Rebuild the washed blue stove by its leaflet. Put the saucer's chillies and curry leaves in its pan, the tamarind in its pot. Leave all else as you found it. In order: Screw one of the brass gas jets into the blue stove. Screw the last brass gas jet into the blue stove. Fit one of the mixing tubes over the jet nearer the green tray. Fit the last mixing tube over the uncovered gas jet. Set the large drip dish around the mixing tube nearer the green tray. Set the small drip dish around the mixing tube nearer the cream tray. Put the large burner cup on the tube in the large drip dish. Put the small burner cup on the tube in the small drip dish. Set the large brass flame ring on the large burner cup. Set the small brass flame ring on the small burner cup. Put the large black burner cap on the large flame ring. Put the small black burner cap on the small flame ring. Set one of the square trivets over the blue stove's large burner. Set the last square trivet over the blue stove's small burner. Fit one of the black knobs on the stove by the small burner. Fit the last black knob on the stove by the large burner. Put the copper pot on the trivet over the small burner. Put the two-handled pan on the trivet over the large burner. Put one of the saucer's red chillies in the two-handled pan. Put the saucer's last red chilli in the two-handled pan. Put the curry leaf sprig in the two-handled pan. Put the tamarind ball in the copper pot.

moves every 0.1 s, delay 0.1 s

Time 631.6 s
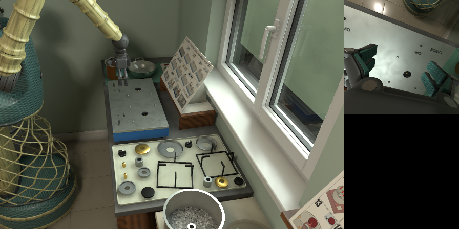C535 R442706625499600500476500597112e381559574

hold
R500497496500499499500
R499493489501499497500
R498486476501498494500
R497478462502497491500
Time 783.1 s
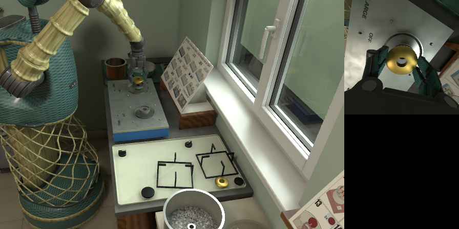C535 R463713645499600499593501538071e425575565

hold
hold
hold
R501500500
R501502500
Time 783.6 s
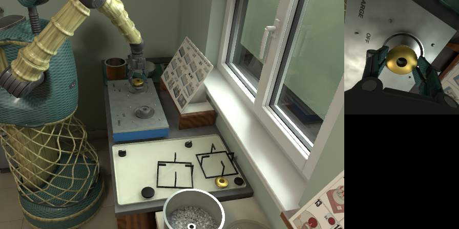C535 R463715645499600500593501538071e426576566

R501504500
R500505500
R500504500
R500504499
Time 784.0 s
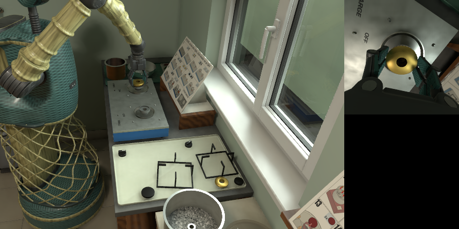C535 R463717645499600500593501538071e426577566

R500505499
R500505500
R500503500
R500499500
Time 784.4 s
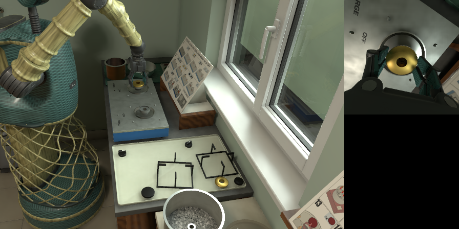C535 R463719645499600500593501537071e427577567

hold
hold
hold
hold
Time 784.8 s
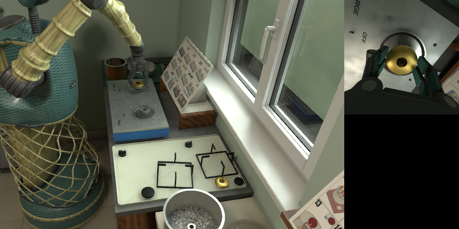C535 R463719645499600500593501538071e427577567

hold
R500500500500500500512
hold
hold
hold
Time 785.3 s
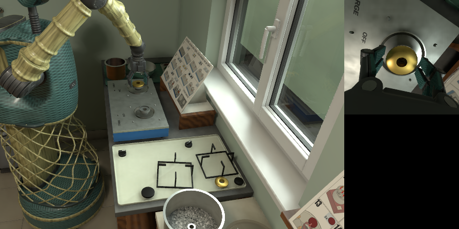C535 R463719645499600500593501538084e427577567

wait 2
R499491500
R500482499
R504470493e490489480
R510465485500500500487e490489471
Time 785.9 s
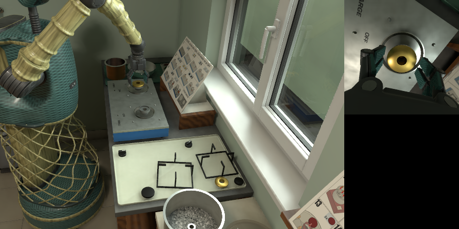C535 R463715645499600500593501538084e425576566

R520474469500501500500e495493464
R528490456500502500500e502500461
R533500449e505506460
R534504447500501500500e506509461
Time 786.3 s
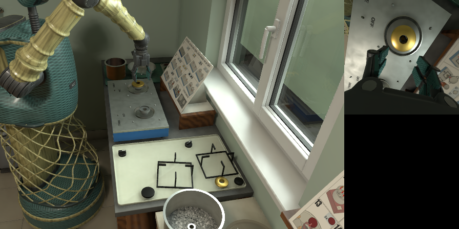C535 R473705630500600500593500536071e424574547

R534505447500502500500e506510463
R534505447e505510465
R535505446499502499500e504511466
R535505445499502499500e504513466
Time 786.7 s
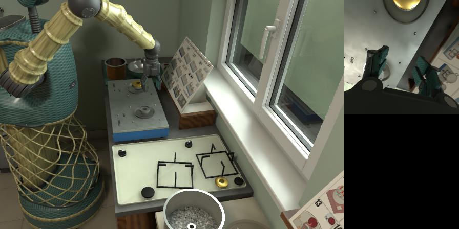C535 R488707607499600501594500534071e426579530

R533505447e504514467
R534505447499501499500e504515469
R535505446499502500500e504515470
R535505446e504516472
